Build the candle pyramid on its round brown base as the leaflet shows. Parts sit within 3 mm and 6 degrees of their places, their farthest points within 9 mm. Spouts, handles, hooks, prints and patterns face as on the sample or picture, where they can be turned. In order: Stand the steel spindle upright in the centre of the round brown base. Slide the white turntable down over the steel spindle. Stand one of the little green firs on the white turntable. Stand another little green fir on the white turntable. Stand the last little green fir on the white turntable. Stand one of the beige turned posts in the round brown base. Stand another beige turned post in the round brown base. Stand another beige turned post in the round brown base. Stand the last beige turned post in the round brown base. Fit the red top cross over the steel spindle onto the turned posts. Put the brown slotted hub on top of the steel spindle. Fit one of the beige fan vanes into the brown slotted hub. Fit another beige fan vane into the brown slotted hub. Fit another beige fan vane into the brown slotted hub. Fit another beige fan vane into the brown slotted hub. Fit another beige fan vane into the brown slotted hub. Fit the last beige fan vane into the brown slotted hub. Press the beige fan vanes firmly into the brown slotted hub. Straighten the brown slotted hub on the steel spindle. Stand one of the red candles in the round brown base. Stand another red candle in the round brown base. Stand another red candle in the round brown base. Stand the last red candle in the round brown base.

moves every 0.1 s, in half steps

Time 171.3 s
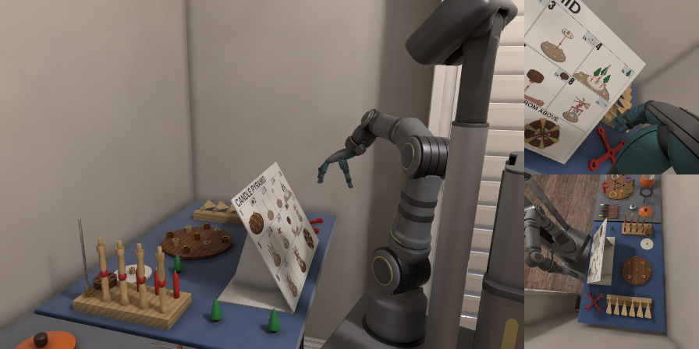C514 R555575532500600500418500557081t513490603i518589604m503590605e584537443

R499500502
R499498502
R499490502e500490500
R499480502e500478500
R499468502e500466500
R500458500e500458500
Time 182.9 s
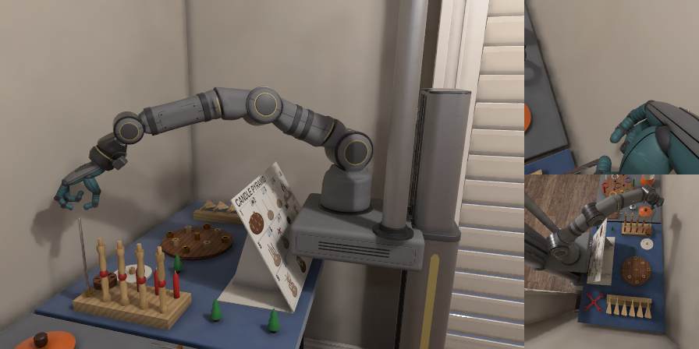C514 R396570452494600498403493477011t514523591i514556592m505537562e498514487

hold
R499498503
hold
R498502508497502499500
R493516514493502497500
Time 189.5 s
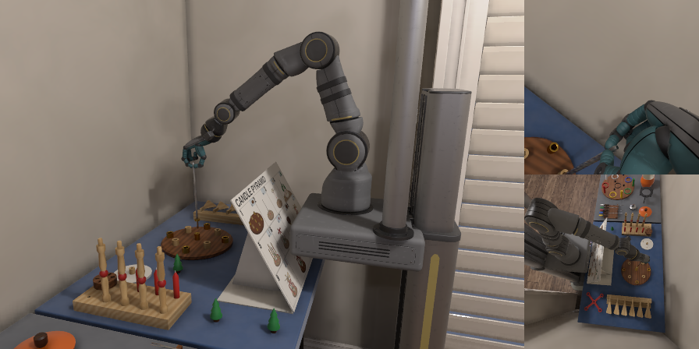C514 R446567540494600502411494544000t515530590i516544592m505538553e535481506

hold
hold
hold
hold
hold
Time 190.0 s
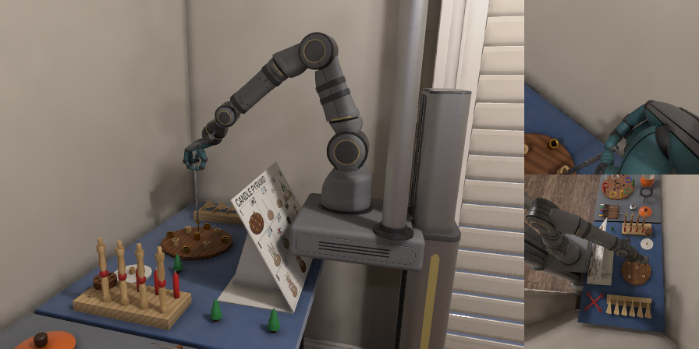C514 R446568541494600502411494545000t515530590i516544592m505538553e535481506

hold
hold
R498500501
hold
hold
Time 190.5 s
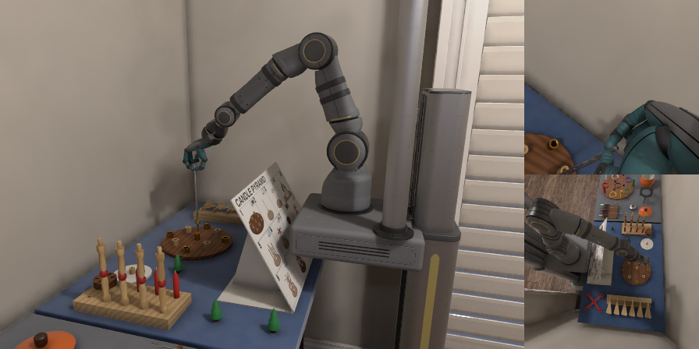C514 R446568541494600502411494545000t515530590i516544592m505538553e535481506

R500500500
hold
R499500498503500501500
R499498496507500500500
R500498493508500502500t502504499i501495497
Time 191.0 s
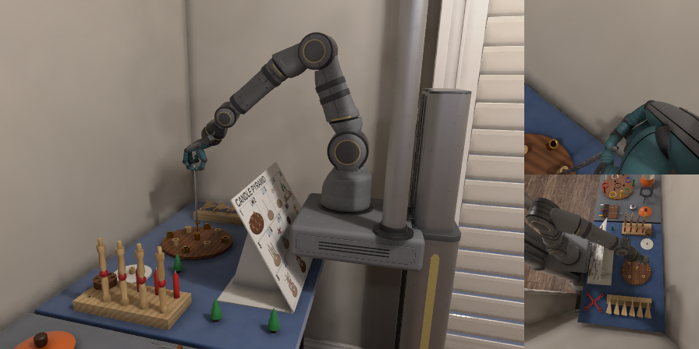C514 R446569540494600504411493545000t515530590i516544592m505538553e534481505

hold
R500498500503500501500
hold
hold
hold
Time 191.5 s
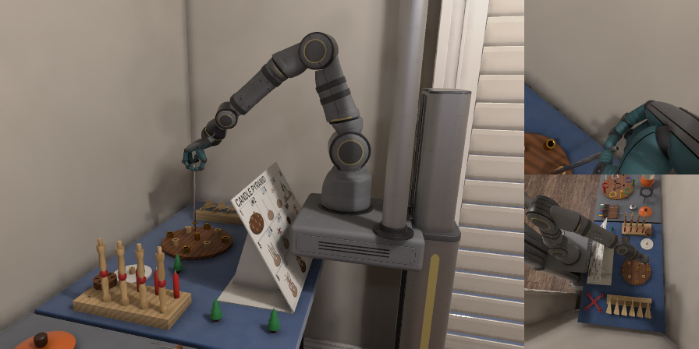C514 R446568540494600507411491544000t516530591i517544592m505538553e534481504

R500492500i500496497
R500484500t500502499i499498498m500500501
R500480500m500499502
R501482502m500499503
hold
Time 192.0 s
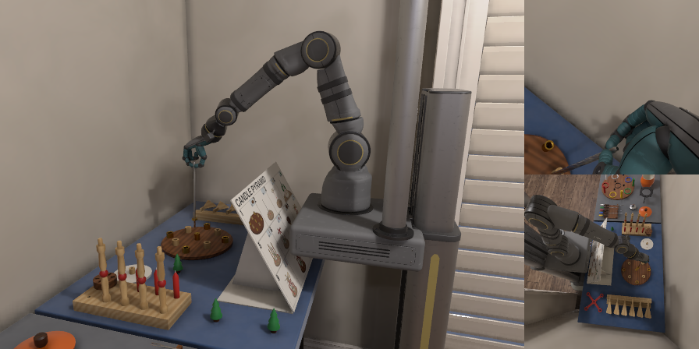C514 R446565540494600507411491544000t516530591i516545592m505537555e536480504

hold
hold
R499514498
R498526494
R500532493
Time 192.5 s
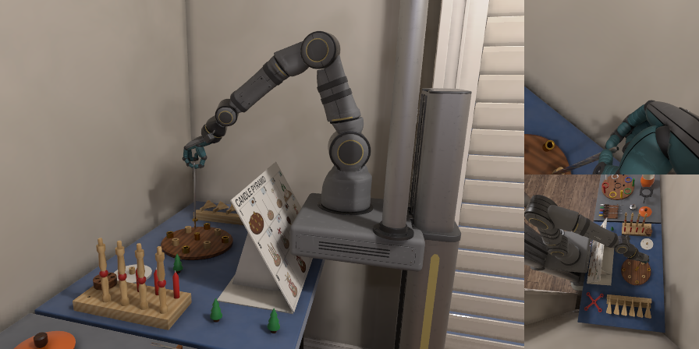C514 R446567539494600507411491544000t516530591i516545592m505537556e535481503

R499526496
R500520500
R500516500
hold
hold
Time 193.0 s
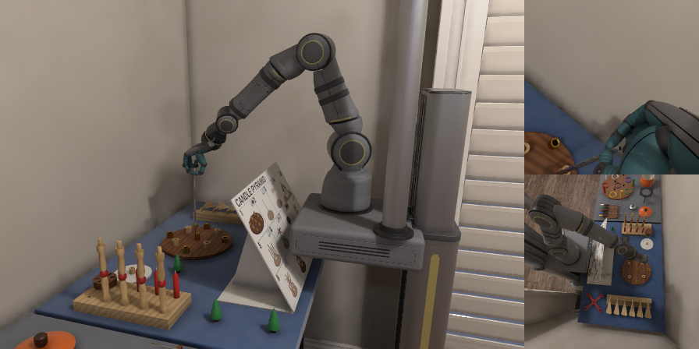C514 R446572539493600507411491544000t516530591i516544591m505537556e533481503

hold
hold
hold
R501494502
R501486502
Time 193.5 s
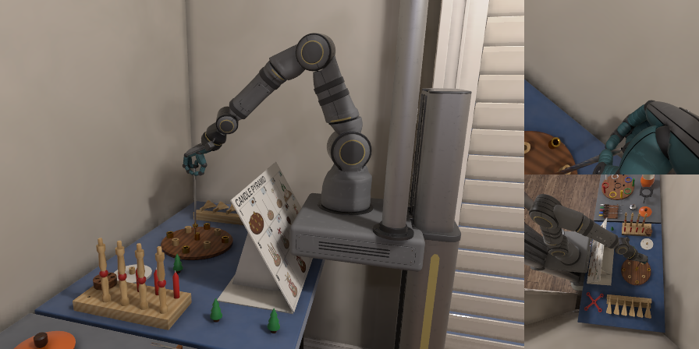C514 R446572539494600507411491544000t516530591i516544591m505537556e533481503

R498482501
R498484501t499502499i500498500m500500501
Rt499502499
Rt499503499i500497499m500501500
Rt500504498i501497498m500501499
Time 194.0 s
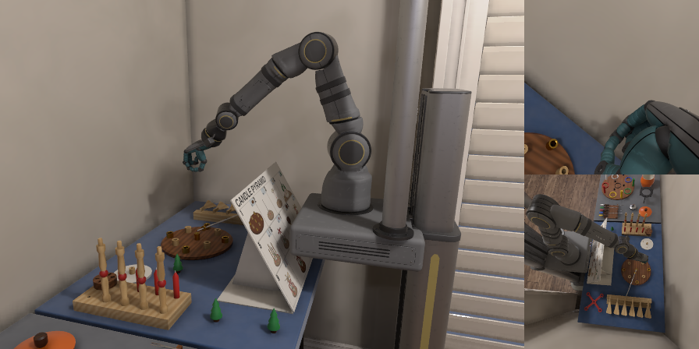C514 R446569539494600507411491544000t515532590i516542591m505537556e534481503

Ri501496498m500501498
Rt500503499i500497499m500500498
Rt500501500i500499500m500500499
Rt500502500i500498500m500499501
Ri500498499m500500502
Rt501501501i500500502
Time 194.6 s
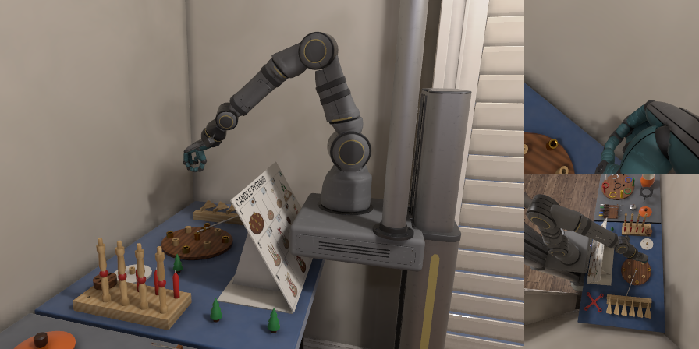C514 R446569539494600507411491544000t515532591i516542591m505537555e534481503

Rt501494507i498511510m500500502
Rt499478514i496530515m500499503
Rt498466513i497538511m500499504
Rt497465506i499534502m500500505
Rt499477500
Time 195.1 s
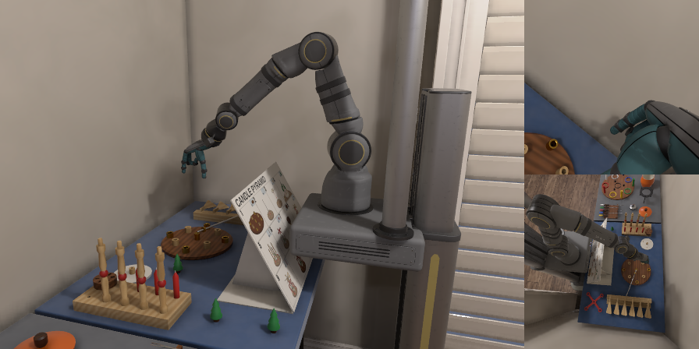C514 R446569539494600507411491544049t513498605i513582606m505536561e534481503

Rt500488498i501510498
Rt500494499i500505499
hold
hold
R502502503t500502501
R508514512t500508501i500495501
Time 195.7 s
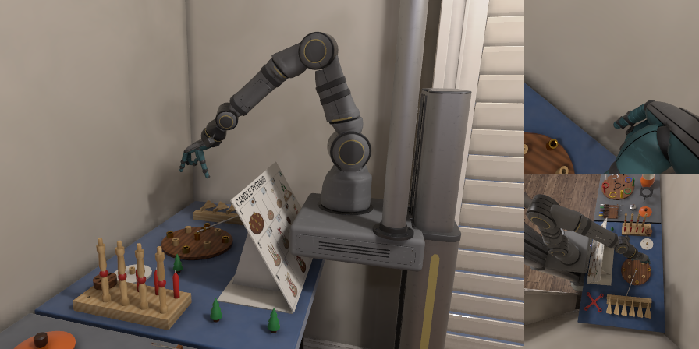C514 R446569539494600507411491544060t513490603i513588604m505537562e534481503

R515530522502502499500t500513501i500489501
R524550539504504495500t500513501i500488501
R532566551504506492500t500512500i500490500
R539578565506508491500t500511500i500491500
R545582573509510489500t500512500i500490500
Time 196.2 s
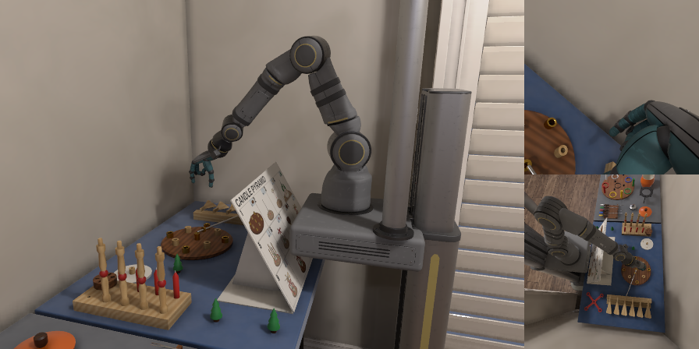C514 R452581548498600510412493547035t513507605i513573606m505537562e528483504

R547580577511510488500t500504500i500490500
R548578578512510485500t500503500i500497500
R549580576512510485500t500501500i500496500
R547584570512510485500t500502500
R539582554511508488500i500496499
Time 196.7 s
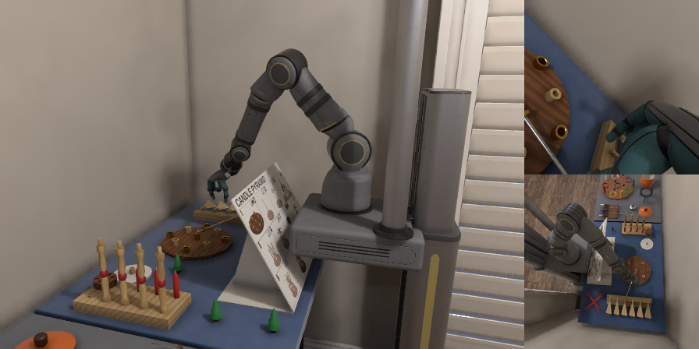C514 R463599565510598518416499554024t513514605i513564606m505537562e513493505

R527572540509506492500t500506499i500493499m500500499
R517554525506504494500t500502500i500500499m500500501
R510536515i500502500
R504520507m500500501
hold
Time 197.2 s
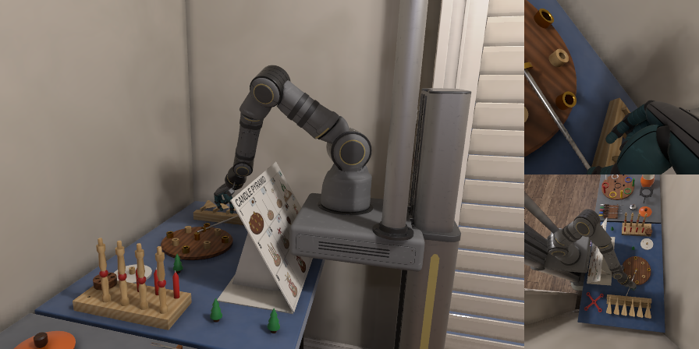C514 R467611571515597521417500556021t513516605i513562605m505537563e504503505

hold
R500498500
hold
R501502502t500504500i500498500
R502516503t500505500i500496500
R504534507
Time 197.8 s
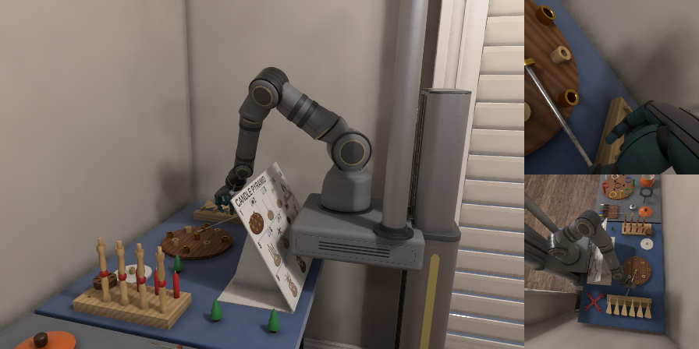C514 R468613571515597521417500556017t513520605i513560605m505537563e503504505

R507548510t500503499i500498500
R506552513t500507498i500494499m500500498
R507544510501500502500t500501500i500499500m499500500
R504534507t500504499i500496499m500500499
R503518505t500497501i500501501m500500501
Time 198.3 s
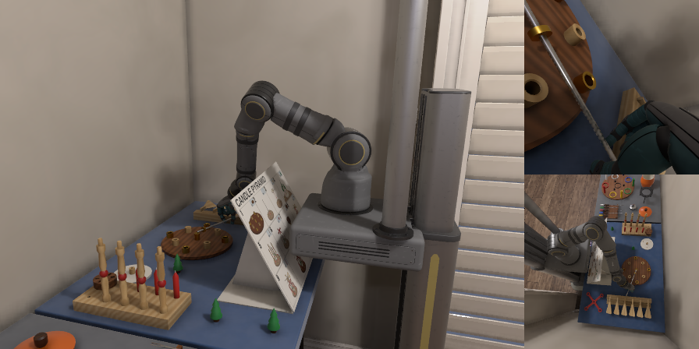C514 R469623573514597522417500556010t513524604i513556605m505537562e498513507

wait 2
R500500500
hold
Rt500503500i500496500
Rt500506500i500494500
Ri500493500
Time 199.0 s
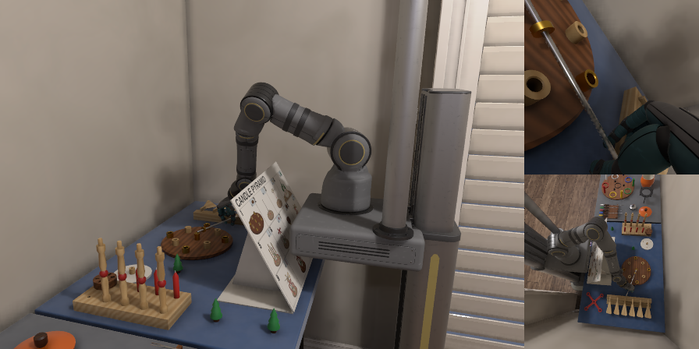C514 R469624573514597522417500556008t513525605i513554606m505537562e498514507

Rt499505500i500493500
Rt500505500i501493500
Rt500505500i501493500
Rt500505500i501493499
Rt500505500
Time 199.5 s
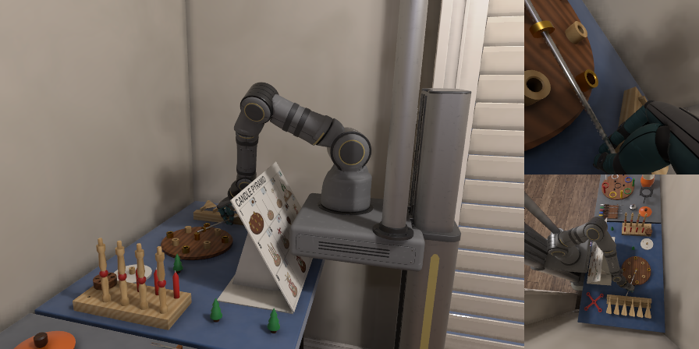C514 R469623573514597522417500556000t513532605i514544606m505537562e498514507

Rt500505500
Rt500503499i500496499
Rt500507497i501492497m500500498
Rm500500497
Rt501508498i502491497
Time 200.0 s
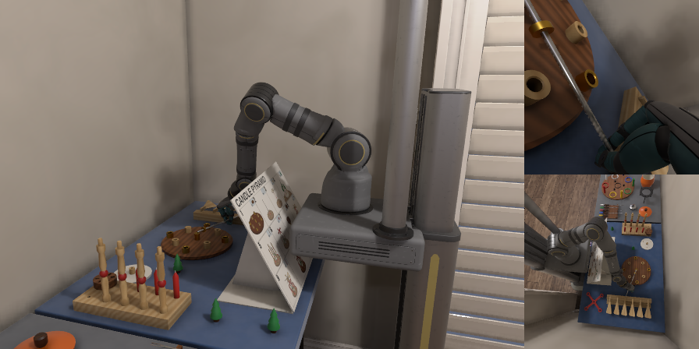C514 R469624573514597522417500556000t512534604i514542605m505537560e498514507

Ri501493498m500500497
Ri501492497m500500497
R501494502500502500500t501508497
R501490502500504500500t501510497i502492497m500500497
R500486500i502492497
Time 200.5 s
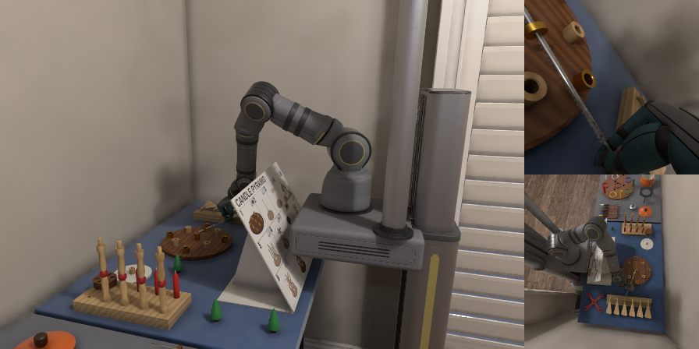C514 R469622573515597522418500557000t513533605i515541605m505537556e498513507

R500486500m500500498
R500484500m500501498
R500480500i500492497
R499476498
R498472497
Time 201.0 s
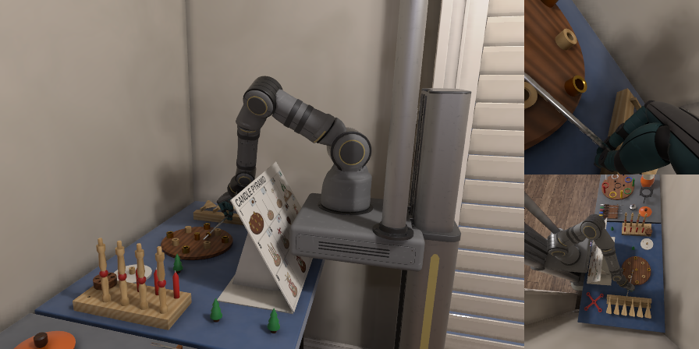C514 R469618573515597522418500558000t512533605i516540605m505538554e500510506

R495466496
R496462493
R494460492
R493458490t501509497i500493497
R492458488501500497500t501508498i500495498m500499501
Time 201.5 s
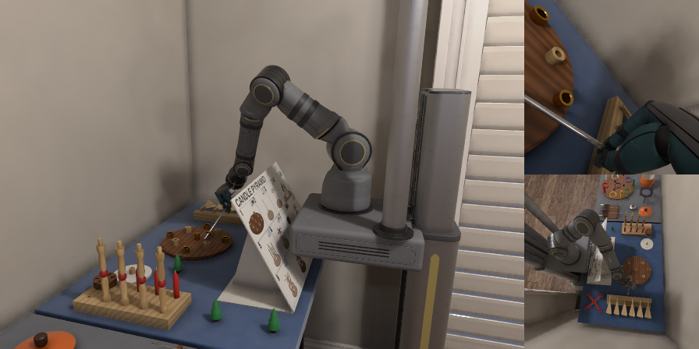C514 R468609571515597522418499557000t512533605i515540605m505538554e504503505

R491460487m500499502
R488460486
R487462485m500500502
R486462483502500499500
R487464480503500498500
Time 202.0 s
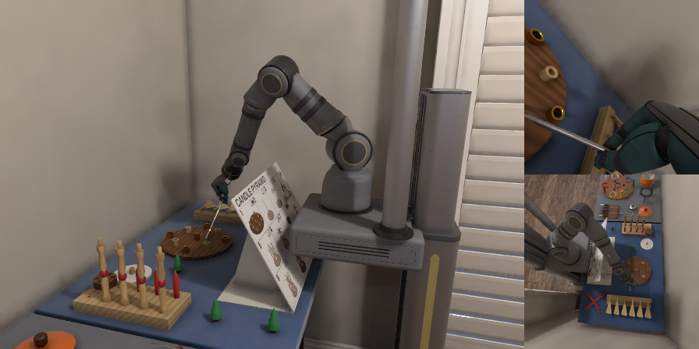C514 R465601567516596523418500557000t512532606i515540605m505537557e509497501

R485464478505500497500
R485468478505500497500
R483468478505500497500
R482470476505500497500
R482474476505500497500
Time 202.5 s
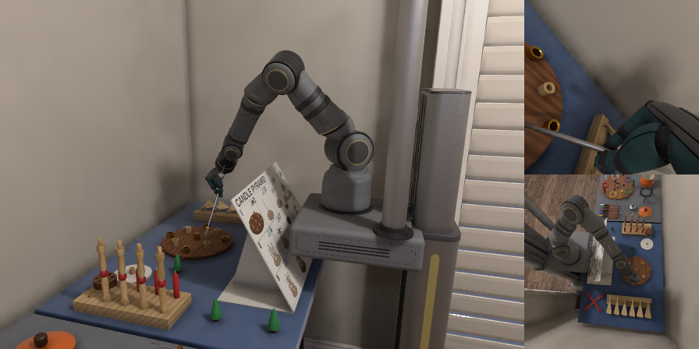C514 R461593562518595526418500557000t512532606i515540605m505537557e512494494

R484478477505500497500t502510497
R488484482i501494498
R489488488t502511497
Ri501493497m500500499
Rt502511497i501491497
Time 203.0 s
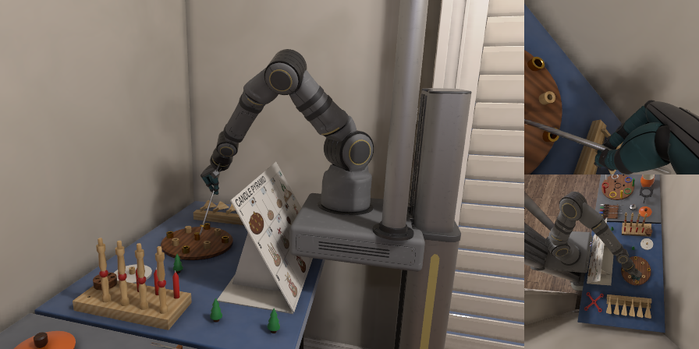C514 R459590559519594528418500557000t512534605i515542605m505537556e513494489

Rm500500498
hold
hold
Ri501492497
hold
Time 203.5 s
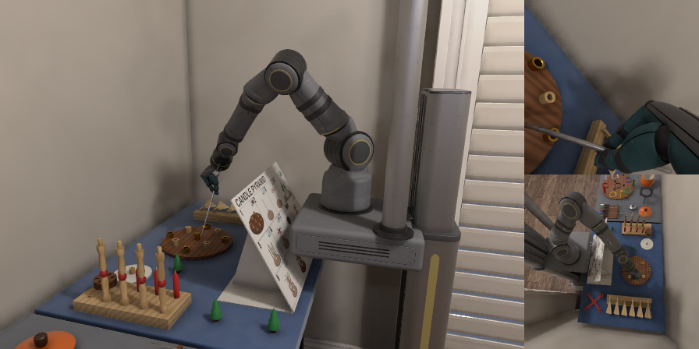C514 R459590559519594528418500557000t512533606i515541605m505537555e513494489

R500496500502500499500t502512496
R501488497
R499482496503500498500
R497480495505500497500
R492482496506500498500
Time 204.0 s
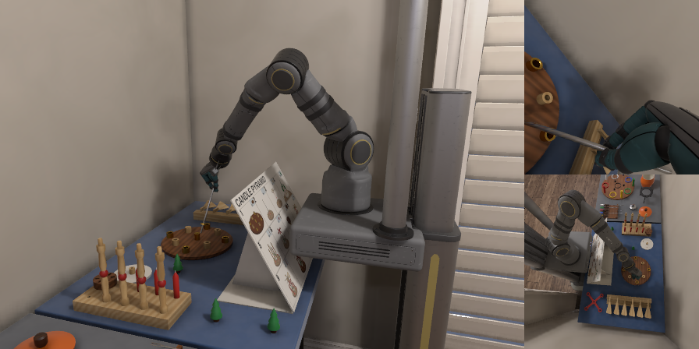C514 R459587558521593531418500557000t512534605i515541605m505537554e514493488

R489488495506500498500
R485492496506500498500
R482494495505500497500
R482496495505500497500t502509497i500494497
R483496497m500500501
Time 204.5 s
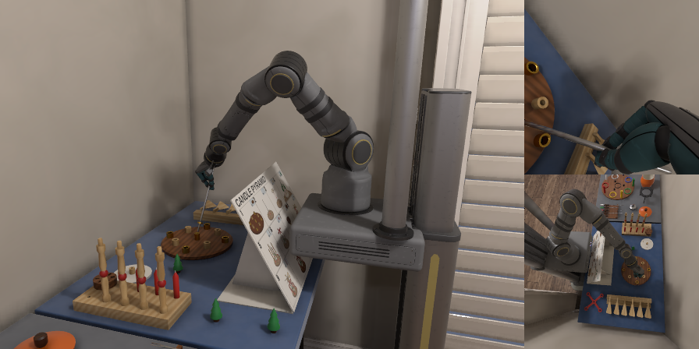C514 R455586557523591535418499557000t512533605i515541605m505537554e513495484

R486498497503500498500
hold
Ri501495498m500500501
hold
hold
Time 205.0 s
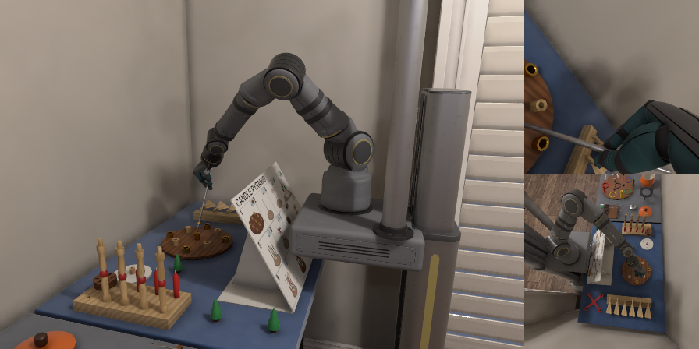C514 R454586556523590536418499557000t512533605i515541605m505537556e512496483

hold
R501500504m500500501
R500502507
R500504507
R499506506t503510497
R501506504
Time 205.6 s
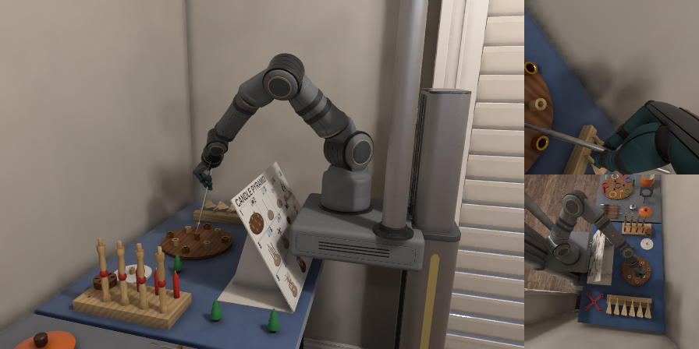C514 R454586557524590536418499557000t512533605i515541605m505537556e511497484

R499506503
R499506503
hold
R501502502
hold
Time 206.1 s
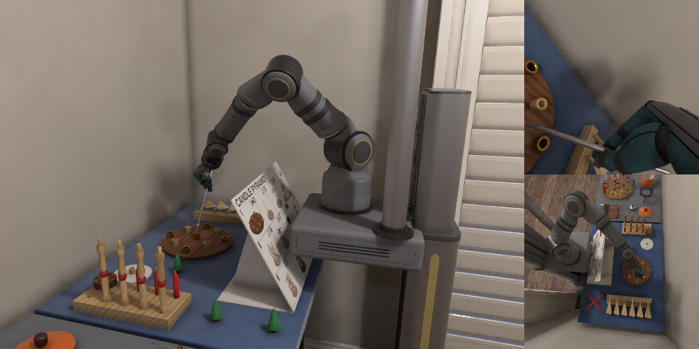C514 R454588558523590536418499557000t513533605i515541605m505537556e511498484

hold
hold
R500500500502500499500
R500498500504500499500
R497498495508500497500
R496496491511500495500
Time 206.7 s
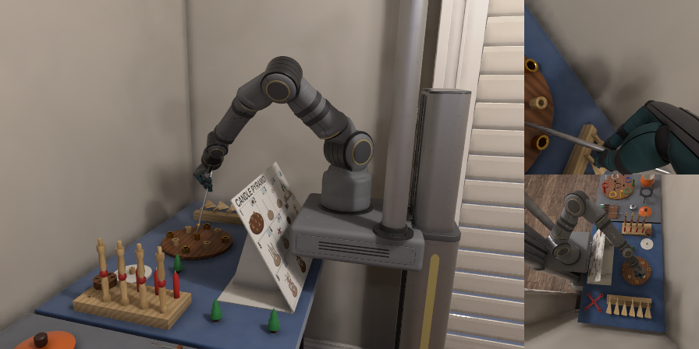C514 R454588557524589538418498557000t513533605i515541605m505537556e510499482

R492494484514500493500
R491492480516500492500t502511497
R491492480516500492500e500522464
R491492480516500492500
R489492481517500493500t502510497
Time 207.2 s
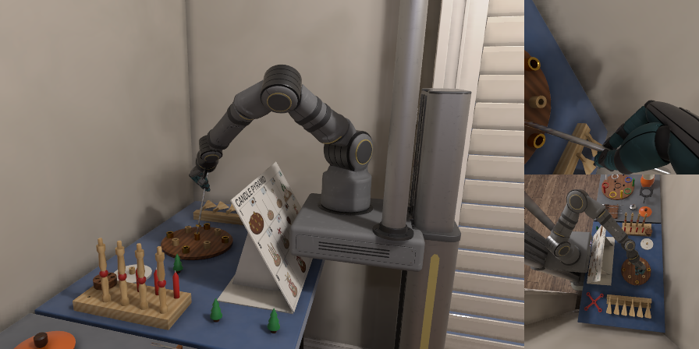C514 R452586553529583548418496557000t512533606i515541605m505537556e510504473

R488494479517500493500
R489494481514500493500
R492494484513500494500
R495496489
Rt502511497
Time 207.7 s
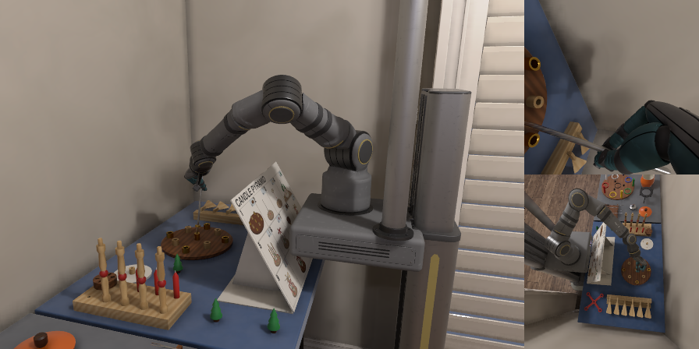C514 R450584549533575557418494556000t512533606i515541605m505537556e510509467

R500500500502500499500
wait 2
Rt502510497
hold
R499500503
R501500504
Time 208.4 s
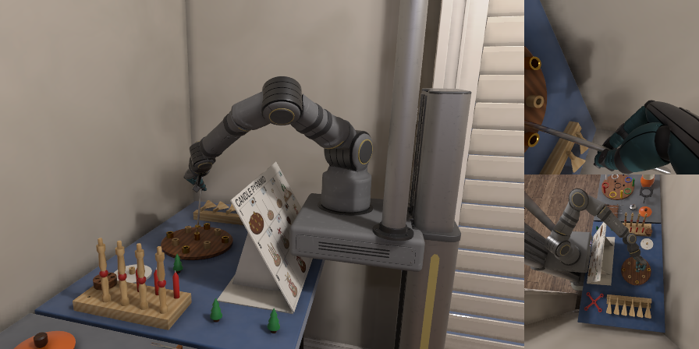C514 R450585549534575557418494556000t512533606i515541605m505537556e510510466

Rm500500501
hold
Rt502509497
hold
Rt502510497
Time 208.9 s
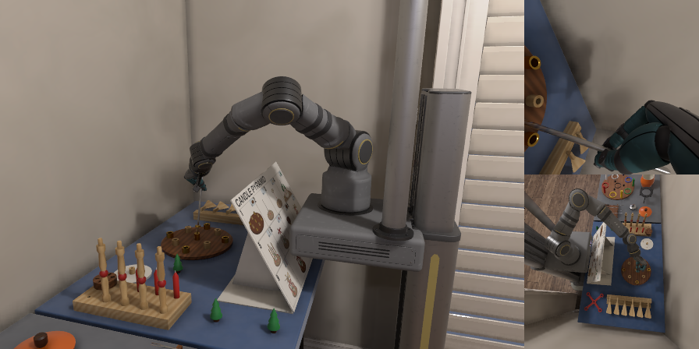C514 R450585549534575557418494556000t512533605i515541605m505537557e510510466

R498500497502500499500
R496498491508500497500
R492498484513500494500
R492498481517500493500m500500499
R491498480517500493500
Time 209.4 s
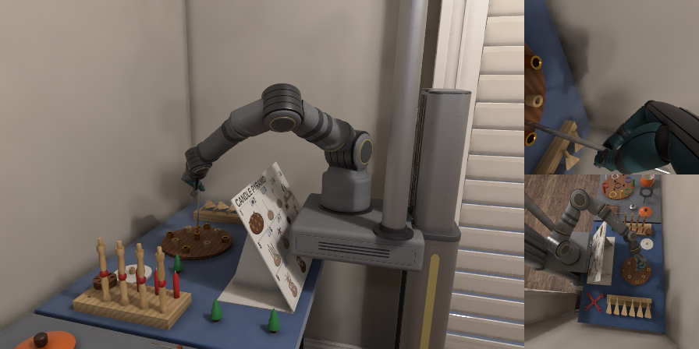C514 R449584546536568563417492556000t512533605i515541605m505537557e510513463

R491500480514500493500
R489502481514500493500t502509497
R490504482514500493500m500500501
R493508486513500494500
R495512489509500496500
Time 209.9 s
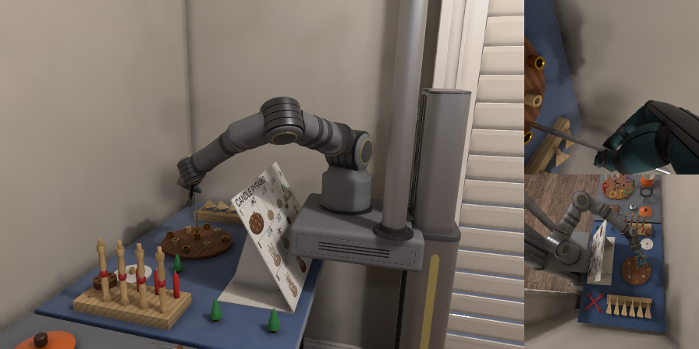C514 R447585542539559570417490555000t512533605i515541605m505537557e510520459

R498514494
R499514498
R500512500t502510497
hold
hold
